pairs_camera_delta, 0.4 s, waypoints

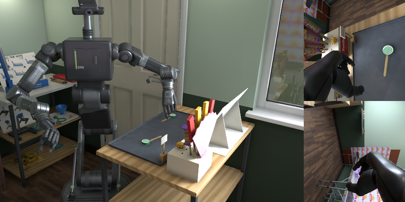R -479 217 1273, -16 88 -45, 93 -1 -36, 22, tips 15 21 125, 15 73 126, 6 43 74, -10 40 66, -21 39 60. L 87 67 1570, 12 79 60, 4 -61 79, 39, tips 15 -9 124, 15 -84 125, 6 -44 74, -9 -40 66, -22 -39 59. Base. Camera 789, 2 -94 -35

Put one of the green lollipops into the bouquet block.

R: position x=+0 y=-1 z=+1 grip=-1 thumb thumb_x=+0 thumb_y=-1 thumb_z=+0 index index_x=+0 index_y=+0 index_z=+0 middle middle_x=+0 middle_y=+0 middle_z=+0 little little_x=+0 little_y=+0 little_z=+0 | L: position x=+28 y=-3 z=+157 rotation rx=+2.3 ry=-9.4 rz=+17.9 grip=+1 thumb thumb_x=+0 thumb_y=+0 thumb_z=+0 index index_x=+0 index_y=+0 index_z=+0 middle middle_x=+0 middle_y=+0 middle_z=+0 ring ring_x=+0 ring_y=+0 ring_z=-1 little little_x=+0 little_y=+0 little_z=+0 | base forward=+0 left=+0 turn_left=+0.0
